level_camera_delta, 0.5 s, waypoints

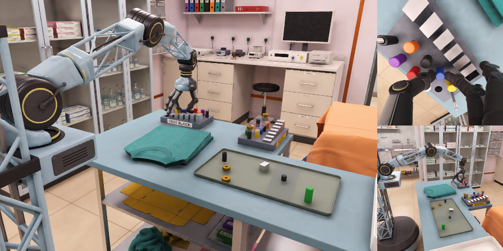R -19 468 1565, -4 100 -1, -96 -4 -28, 16, tips 0 -21 175, 30 95 176, 0 19 177, -30 95 176. Base. Camera 537, 0 34 94, 100 0 0

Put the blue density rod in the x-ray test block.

R500500500500500500502t500499500i500500500m500501500r500500500 B500500500
